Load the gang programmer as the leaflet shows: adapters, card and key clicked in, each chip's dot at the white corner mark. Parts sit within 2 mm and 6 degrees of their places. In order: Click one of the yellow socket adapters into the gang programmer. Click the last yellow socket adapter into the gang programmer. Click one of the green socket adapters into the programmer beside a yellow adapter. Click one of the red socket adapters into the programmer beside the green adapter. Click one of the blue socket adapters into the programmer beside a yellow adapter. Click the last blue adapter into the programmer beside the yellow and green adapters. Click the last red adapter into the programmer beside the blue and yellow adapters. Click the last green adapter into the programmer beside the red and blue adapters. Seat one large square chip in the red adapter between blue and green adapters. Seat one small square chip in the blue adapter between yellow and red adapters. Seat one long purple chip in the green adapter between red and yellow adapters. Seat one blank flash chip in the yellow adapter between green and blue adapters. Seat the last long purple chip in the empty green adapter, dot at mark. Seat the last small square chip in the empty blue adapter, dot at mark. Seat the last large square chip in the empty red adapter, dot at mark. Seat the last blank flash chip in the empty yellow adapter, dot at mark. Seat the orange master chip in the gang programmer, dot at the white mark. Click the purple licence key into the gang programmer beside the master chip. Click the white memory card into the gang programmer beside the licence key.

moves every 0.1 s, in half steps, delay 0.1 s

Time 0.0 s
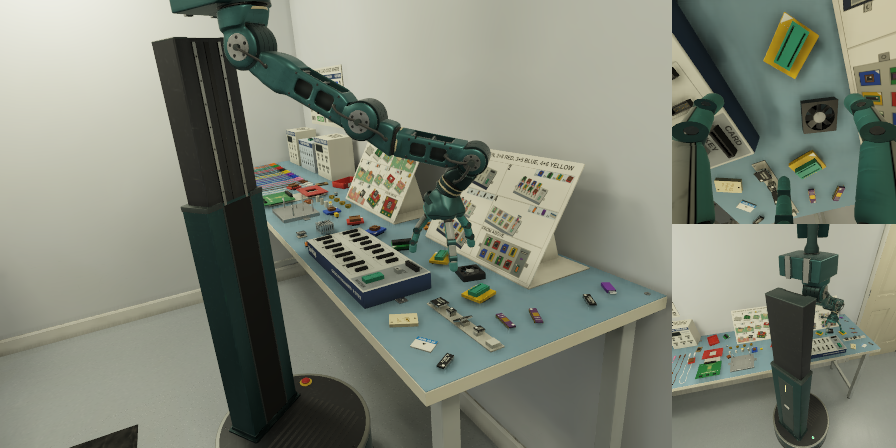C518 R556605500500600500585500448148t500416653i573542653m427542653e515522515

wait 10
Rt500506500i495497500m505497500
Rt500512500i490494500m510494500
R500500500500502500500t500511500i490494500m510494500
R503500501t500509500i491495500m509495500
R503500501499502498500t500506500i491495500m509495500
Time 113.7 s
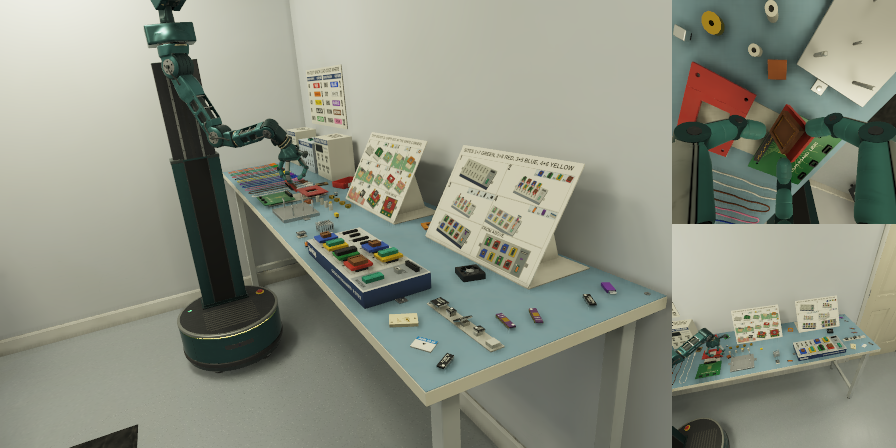C518 R442598712497600500407497463051t500469638i530517640m469518641e368545737

R473490391499508496500
R473490410501508496500
R476492432
R484496459500502500500
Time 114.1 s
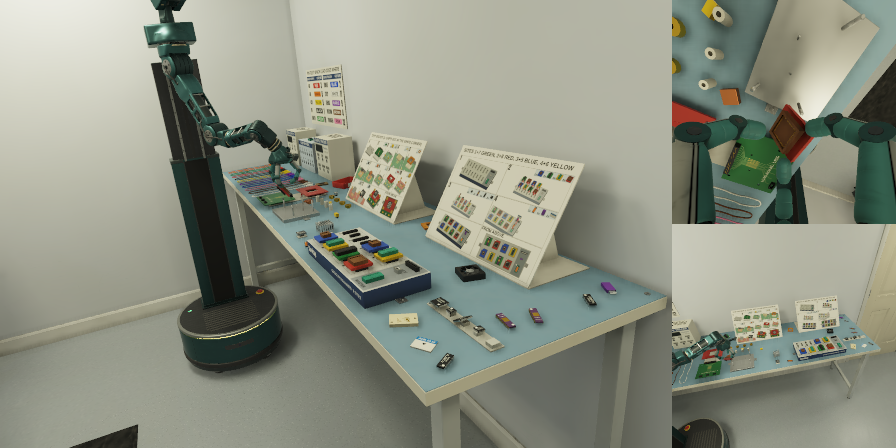C518 R436596690500600501405500468051t500469638i530517640m469518641e368542726

R494498483
R499500496
R500500500
hold
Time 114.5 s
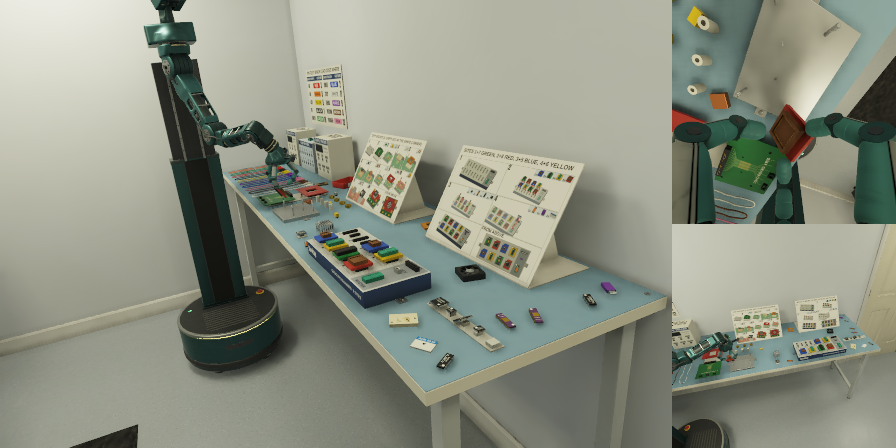C518 R434596686500600501405500469051t500469638i530517640m469518641e368541723

hold
hold
hold
hold
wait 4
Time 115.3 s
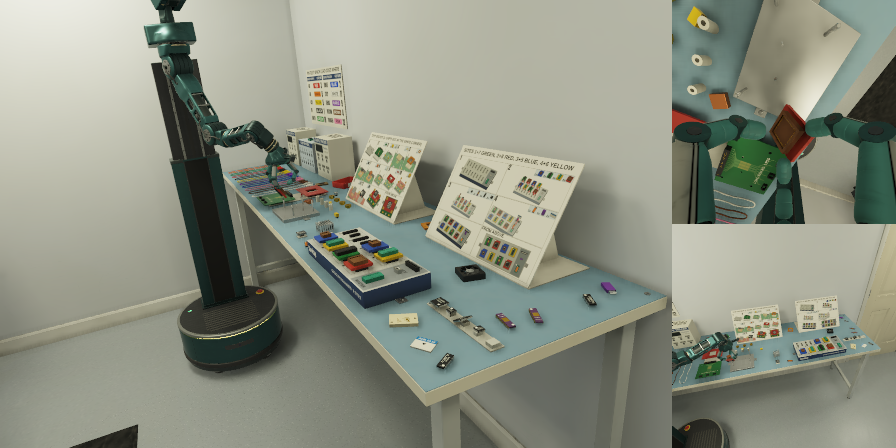C518 R434596686500600501405500469051t500469638i530517640m469518641e368541723

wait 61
R500492500
R500484500
R500480500
R500476500
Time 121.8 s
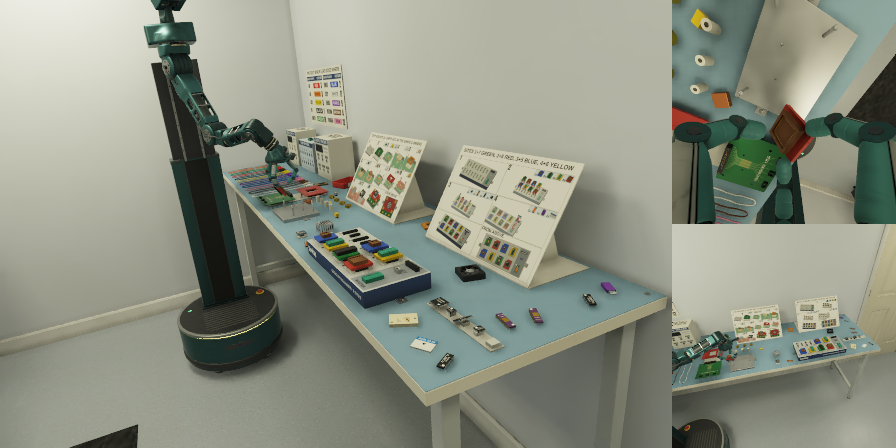C518 R434594686500600501405500469051t500469638i530517640m469518641e368541723

R500478500
R500482500
R500490500
hold
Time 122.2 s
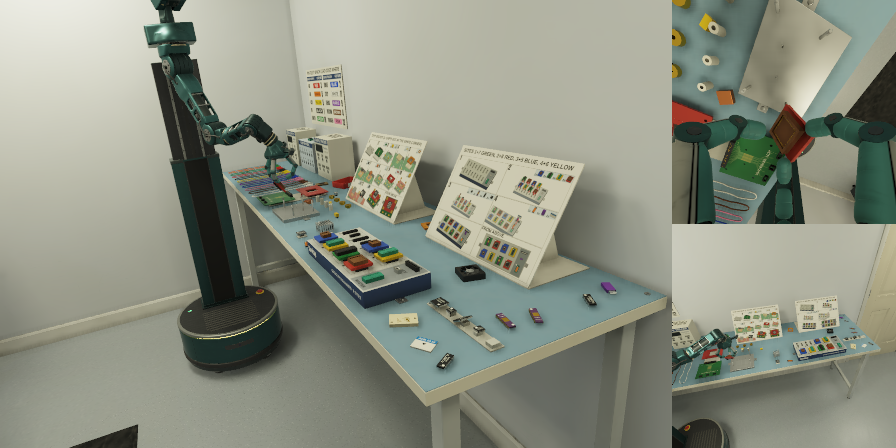C518 R434590686500600501405500469051t500469638i530517640m469518641e368540723

hold
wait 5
B503500500
B512500500
B524500500
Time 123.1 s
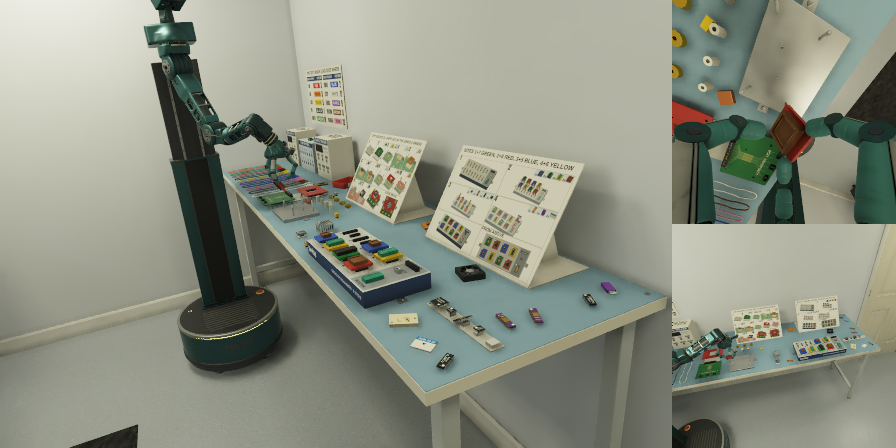C518 R434589685500600501405500469051t500469638i530517640m469518641e368540722

B537500500
B547500500
B555500500
B559500500
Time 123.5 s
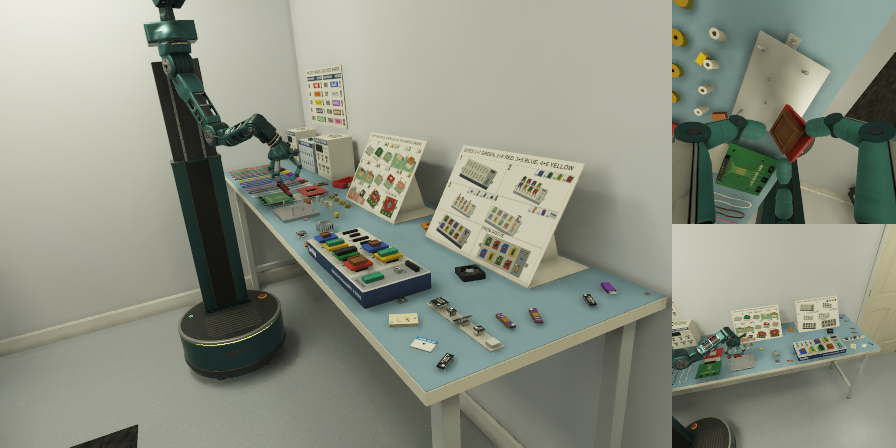C518 R441590669500600501405500469051t500469638i530517640m469518641e374540708

B562500500
B562500500
B558500500
B552500500
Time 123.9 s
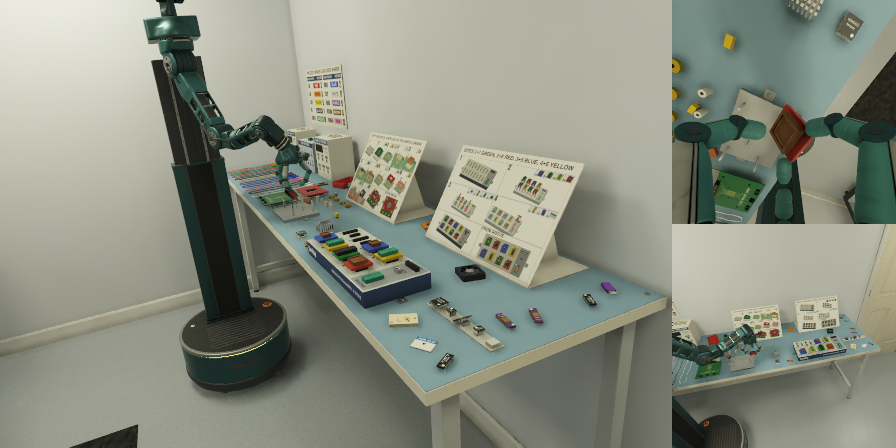C518 R452590644500600501405500469051t500469638i530517640m469518641e384540683

B544500500
B533500500
B521500500
B509500500
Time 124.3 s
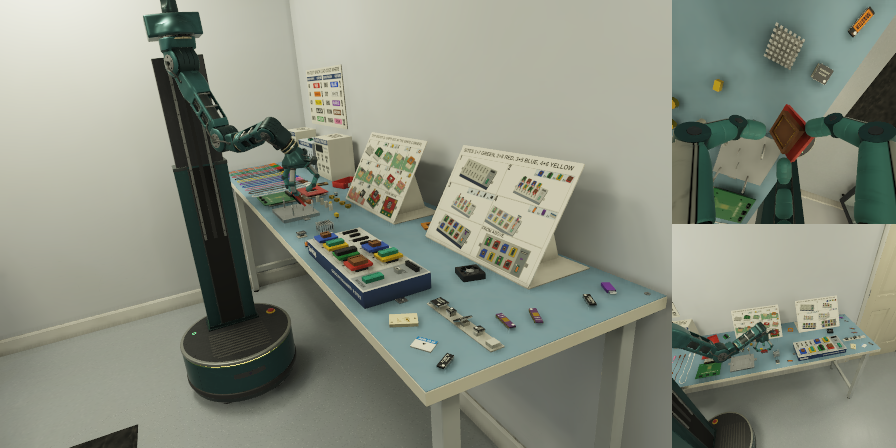C518 R459590626500600502405500469051t500469638i530517640m469518641e392540665

hold
hold
hold
hold
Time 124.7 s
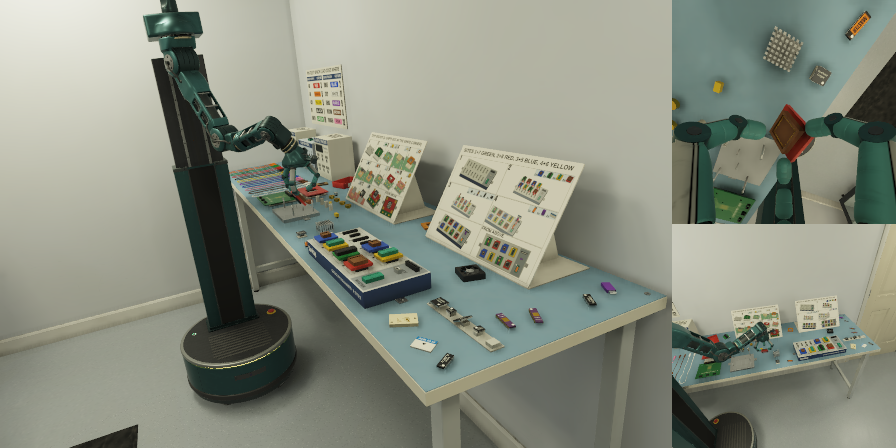C518 R459589627500600501405500469051t500469638i530517640m469518641e393540663

hold
hold
hold
hold
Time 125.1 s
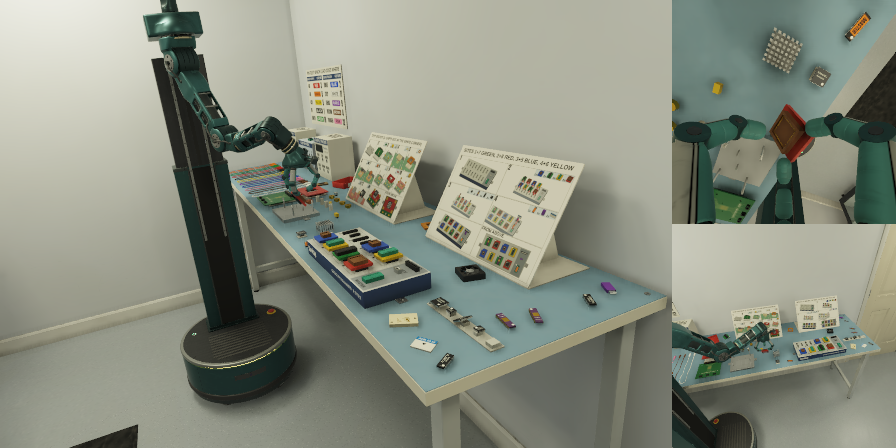C518 R459590626500600501405500469051t500469638i530517640m469518641e393540663

hold
hold
hold
hold
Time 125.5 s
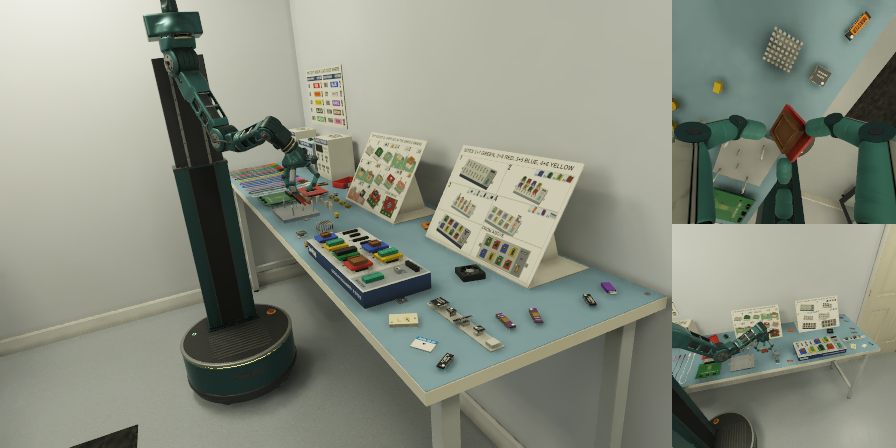C518 R459590626500600501405500469051t500469638i530517640m469518641e393540663

hold
hold
hold
hold
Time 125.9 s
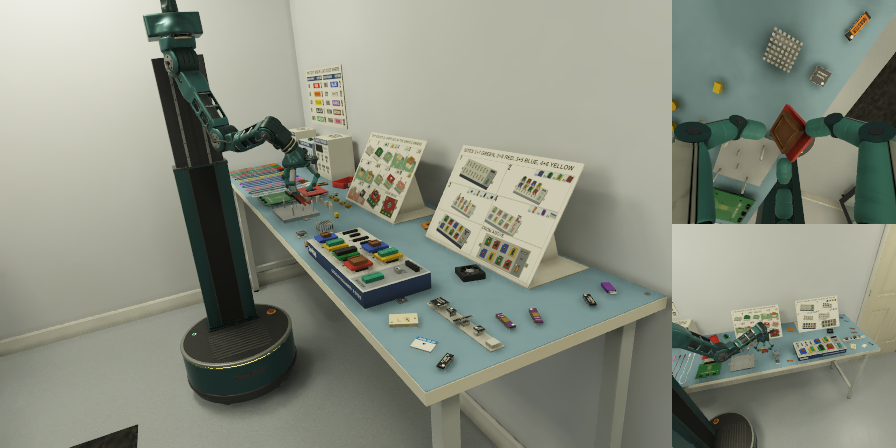C518 R459590626500600501405500469051t500469638i530517640m469518641e393540663

hold
hold
hold
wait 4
R503506501
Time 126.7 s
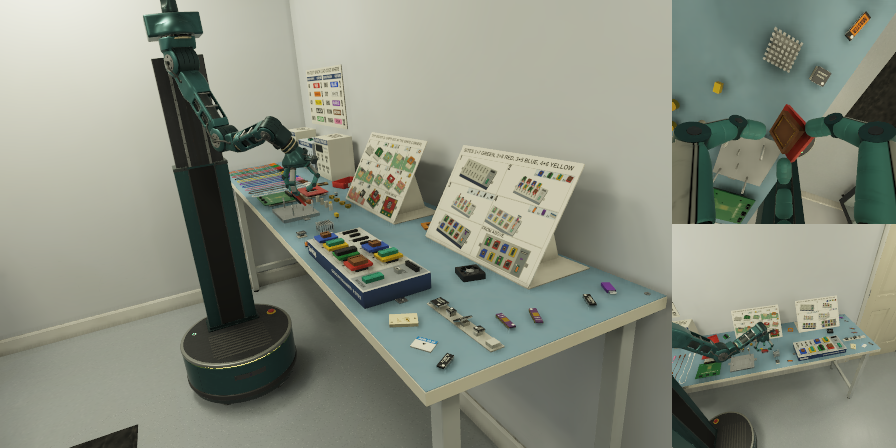C518 R459590626500600501405500469051t500469638i530517640m469518641e393540663

R503512503
R506520506
R510528509
R514536510503498501500
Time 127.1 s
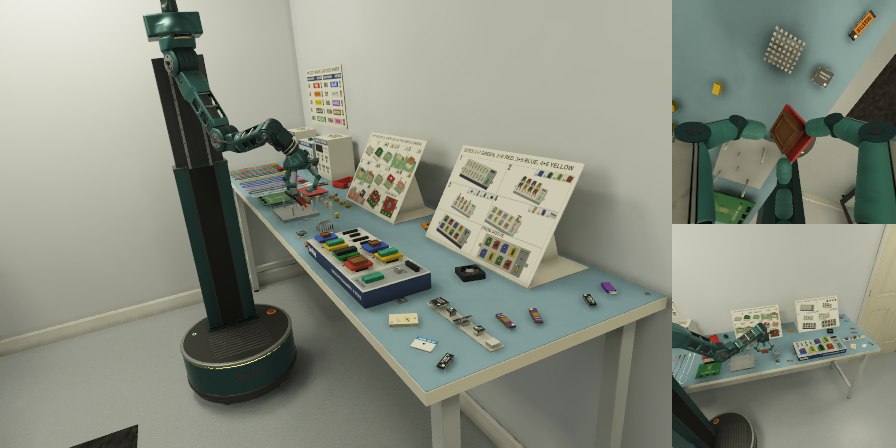C518 R460592627500600501405500469051t500469638i530517640m469518641e393540663

R514540510
R511544507
R508546504
R506542504502498499500
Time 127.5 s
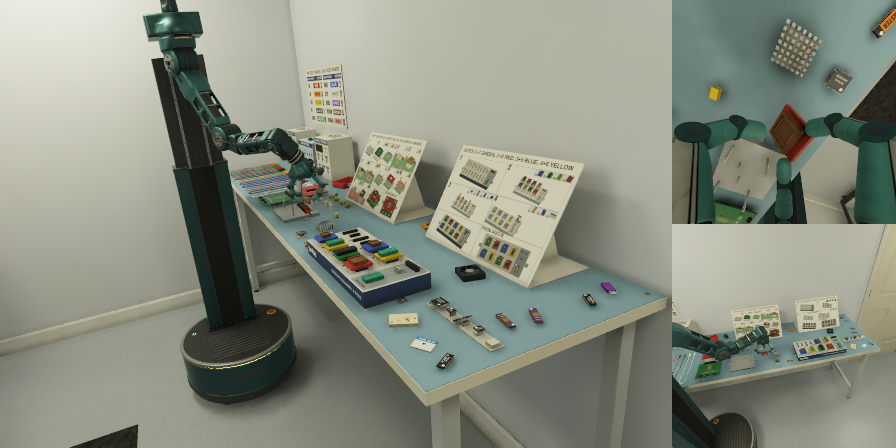C518 R462601629499600502405500468051t500469638i530517640m469518641e395539663

R504538505
R503528501
R500518500
R500510500
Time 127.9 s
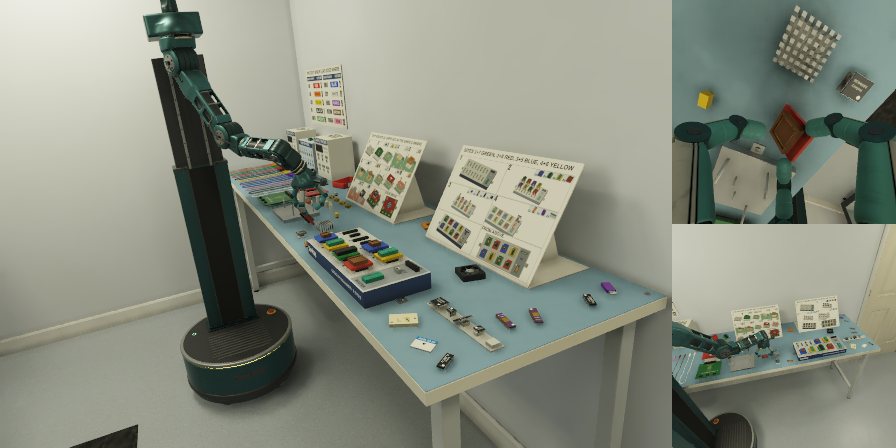C518 R463610630499600503406500467051t500469638i530517640m469518641e397538662

R497508499
R493506498502500495500
R488506496504500488500
R486508496506500485500
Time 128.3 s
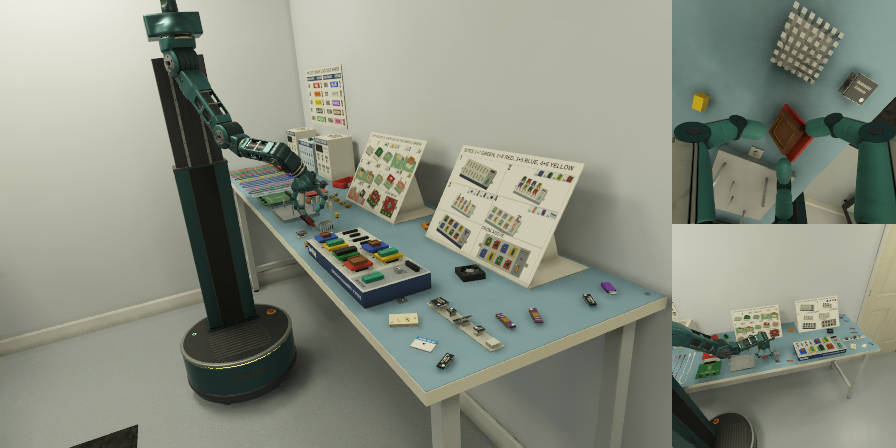C518 R463611629501600504406502467051t500469638i530517640m469518641e396538662

R487508494506500485500
R487506494506500487500
R488506496506500487500
R488506496506500485500
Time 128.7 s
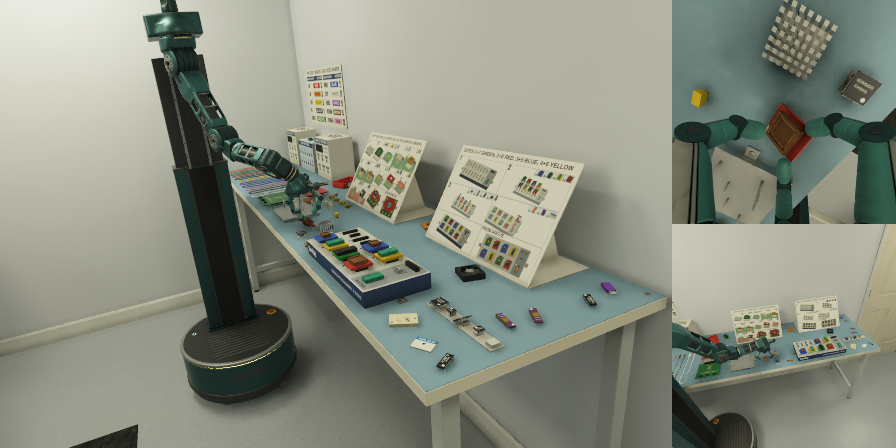C518 R460613628511599508406513468051t500469638i530517640m469518641e391541662

R488506496506500485500
R488506496504500486500
R489508498504500488500
R490510497506500487500
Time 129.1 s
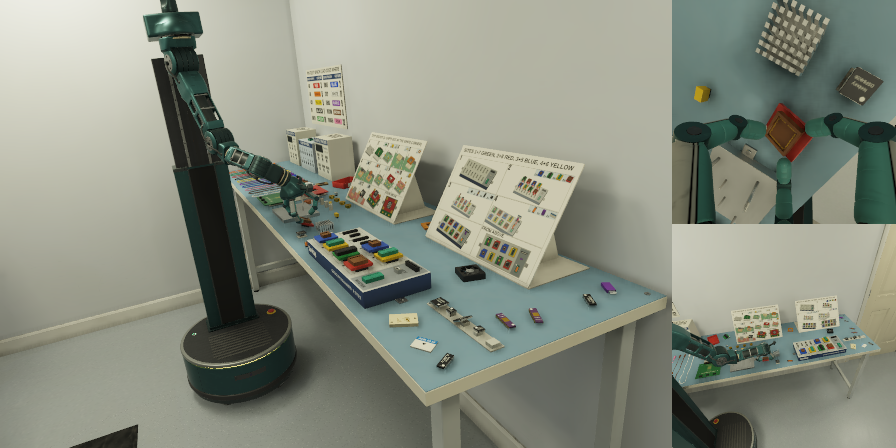C518 R458614628522597512408525468051t500469638i530517640m469518641e387543662

R490510497506500485500
R490510497506500485500
R492510496506500487500
R492510496504500488500
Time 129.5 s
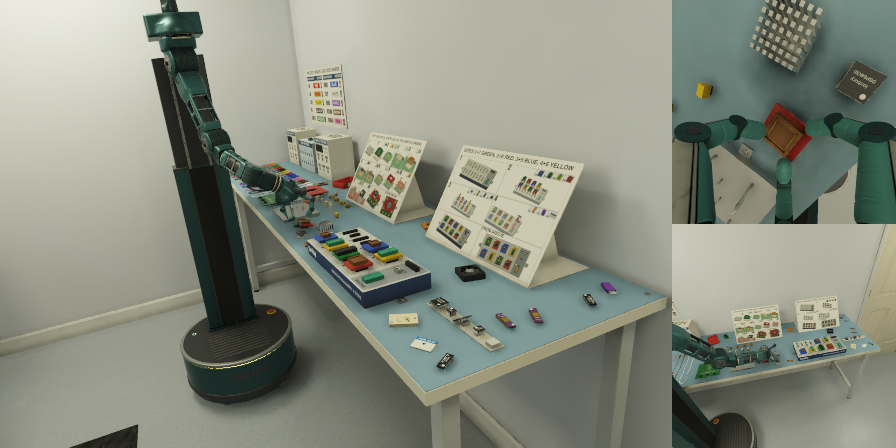C518 R456616627532593515412536469051t500469638i530517640m469518641e384543660

R493510498504500488500
R496506499504500492500
R498504501501500497500
hold
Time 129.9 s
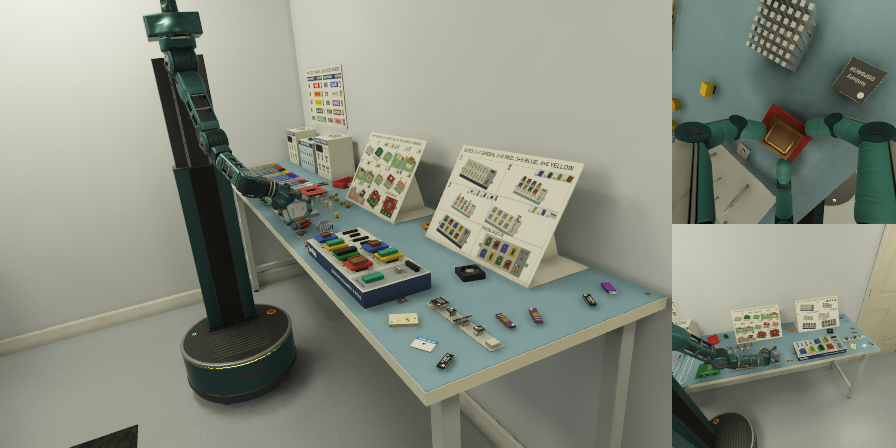C518 R455618627540590518415544471051t500469638i530518640m469518640e383542658

hold
hold
hold
hold
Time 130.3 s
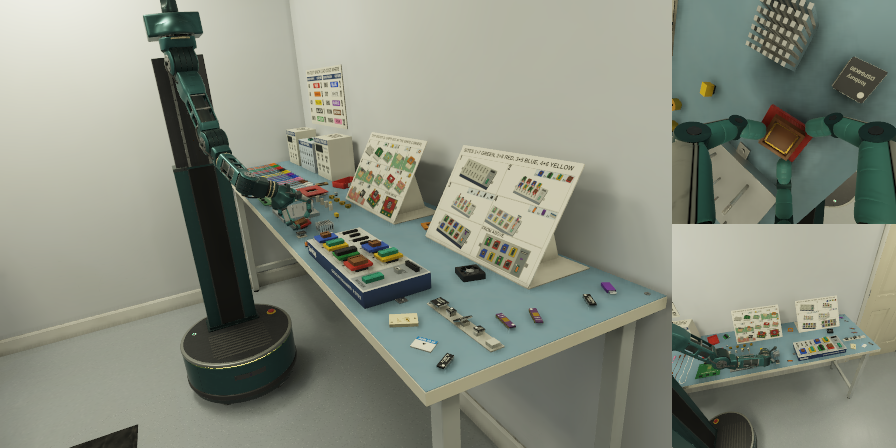C518 R455618627540590518415544471051t500469638i530518640m469518640e383542658

hold
hold
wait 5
Rt500499501i496498499m504498500
Rt500497505i499499503m501499503
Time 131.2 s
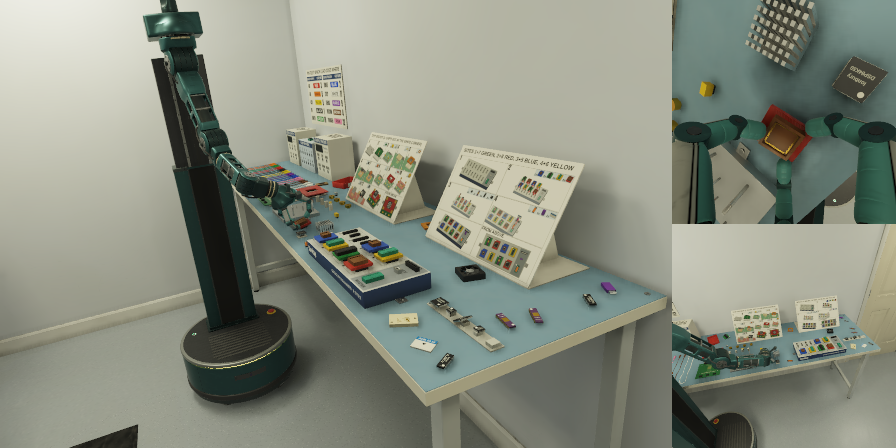C518 R455618627540590518415544471051t500469638i530518640m469518640e383542658

Rt500493508i503502506m497501506
Rt500493507i504503507m496502506
Ri505503506m495503505
Rm498501502
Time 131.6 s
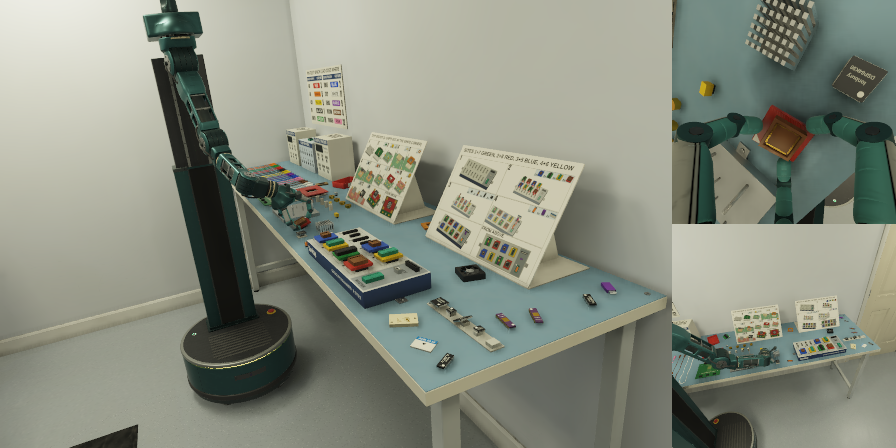C518 R455618627540590518415544471059t500463645i533519645m467519645e383542658

Ri501501501
hold
Rt500499500i502501500
hold
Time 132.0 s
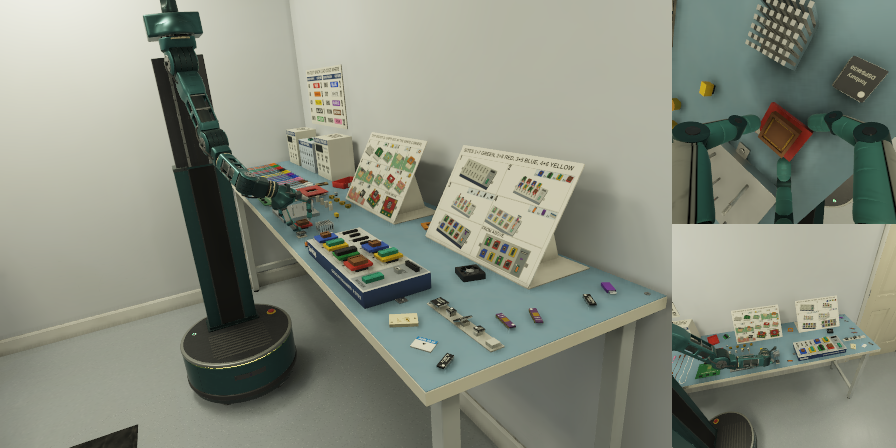C518 R455618627540590518415544471063t500461647i534520647m465520647e383542658

hold
R502494499
R500488500t500502498i499499497m503498496
R500476500t500505494i497498495m504498495
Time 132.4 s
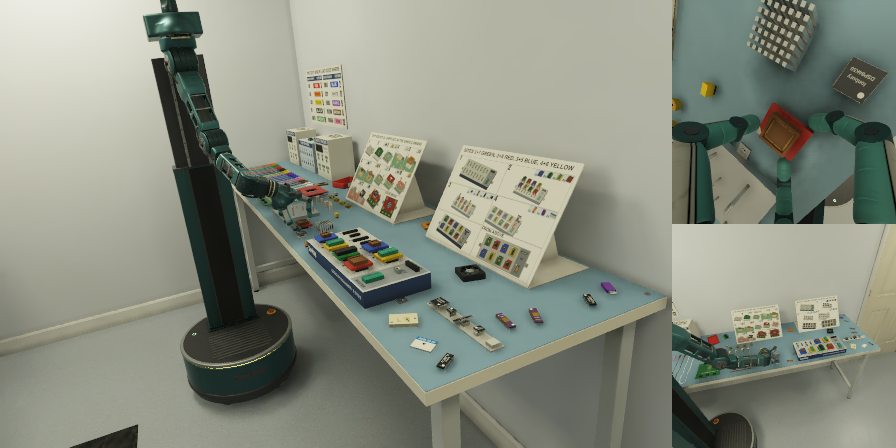C518 R455617627540590518415544471064t500460647i535520647m465520647e383542658

R500466500499500503500t500507498i490495498m509495498
R502472506496496512500t500499500i499499498m501499498
R503486509493494523500t500501498i499499499m501499499
R507494508488496534500t500508498i489494494m511494494
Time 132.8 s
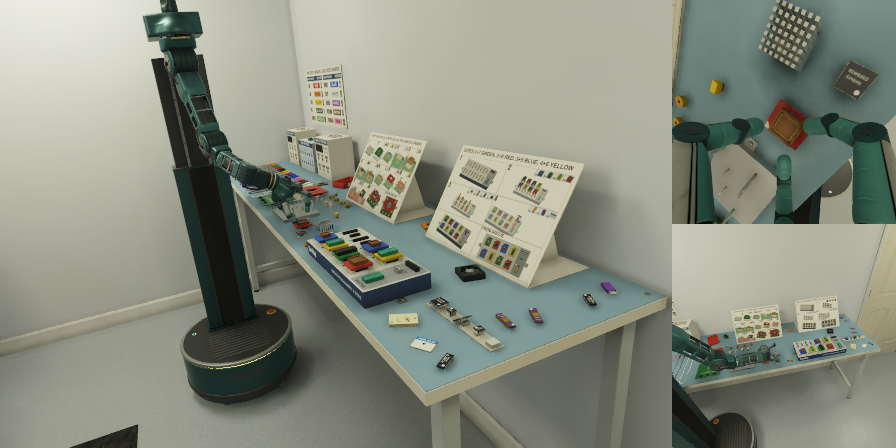C518 R455612628534593517413537468052t500464644i530517644m471517643e382544662

R508500504484498539500t500498500i501500498m499501498
R508502499483500536500t500500499i500500499m500500499
R508504497483502529500t500506494i493496495m506496495
R505506496486504520500t500499498i503502500m496502500
